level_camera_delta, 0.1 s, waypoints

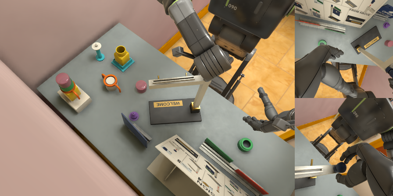R 211 655 405, 9 100 -3, 47 -1 88, 36, tips 15 21 124, 24 72 125, 7 72 125, -10 40 65, -22 39 60. L 341 661 283, -24 44 86, 10 -87 48, 96, tips 15 12 123, 21 -106 124, 4 -106 125, -13 -107 122, -28 -104 102. Base. Camera 1826, 0 90 43, 100 0 0

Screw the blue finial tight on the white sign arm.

R500500500497468502501t500499500i500501500m500500500r500500500l500500500 L500500500501500500500 B500500500
